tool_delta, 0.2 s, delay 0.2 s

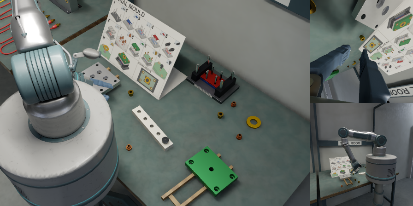R -190 1046 902, 74 61 29, 26 -65 72, 30. Base. Camera 1156, 0 79 62, 100 0 0

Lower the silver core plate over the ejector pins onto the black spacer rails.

R549505473468507513500 B500500500
